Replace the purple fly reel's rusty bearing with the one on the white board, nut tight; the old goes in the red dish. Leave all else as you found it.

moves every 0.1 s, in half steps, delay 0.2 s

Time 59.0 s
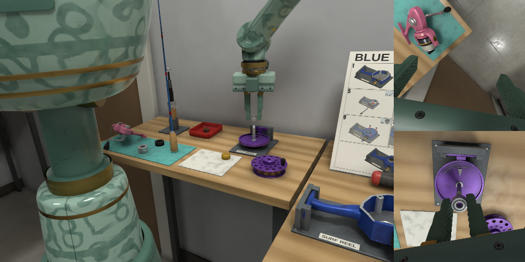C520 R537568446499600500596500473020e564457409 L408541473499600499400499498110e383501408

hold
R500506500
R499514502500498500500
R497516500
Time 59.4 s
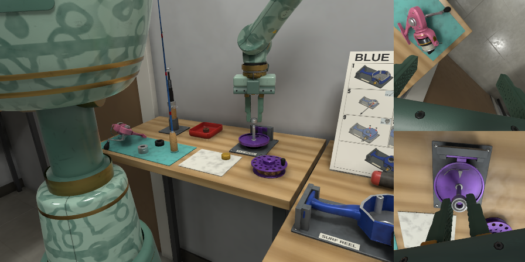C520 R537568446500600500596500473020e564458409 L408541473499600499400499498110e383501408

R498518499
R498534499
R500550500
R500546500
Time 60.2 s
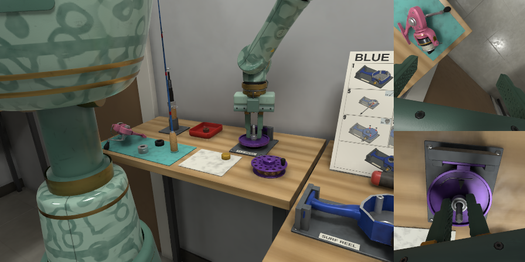C520 R536581446500600500596500474020e558467412 L408541473499600499400499498110e383501408

hold
R500504500500500500514
hold
hold
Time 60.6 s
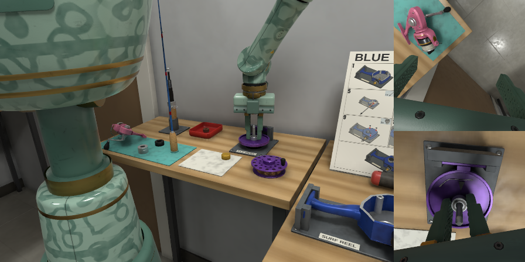C520 R536581446500600500596500474020e558467412 L408541473500600499400499498110e383501408

hold
R498482499
R500458500
R501436496500500500505
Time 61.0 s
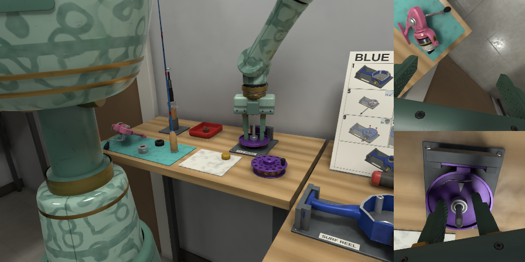C520 R536582446500600500596500474034e559466412 L408541473499600499400499498110e383502408

R502422486
R503436463500500500527
R504472430
R507500409498500499526
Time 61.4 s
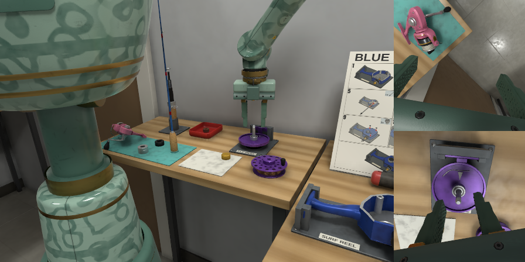C520 R537567444500600501596500474054e566456406 L408541473499600499400499498110e383501408

R508512401
R506518406499500502512
R505522410
R505524423
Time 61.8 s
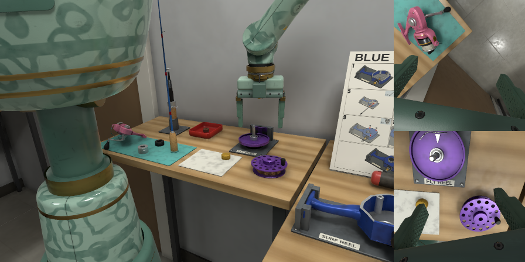C520 R538567424500600500596500474103e569453397 L408541473499600499400499498110e383501408

R504522443
R503514466
hold
R500500497
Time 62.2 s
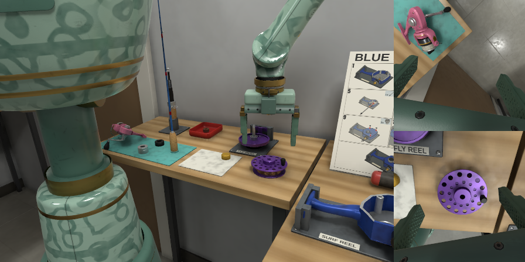C520 R539572410500600500597500474104e570454394 L408541473499600499400499498110e383501408

hold
hold
R500524500
R500548500
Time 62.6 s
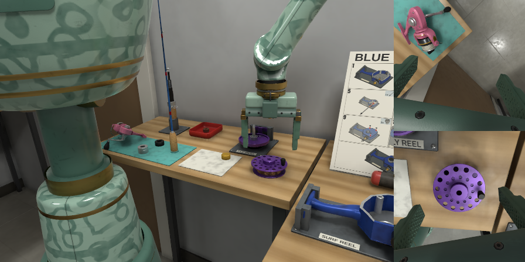C520 R539573409500600500596500474104e570454394 L408541473499600499400499498110e383501408

R499556502
R500554503
R500540500
R498522499
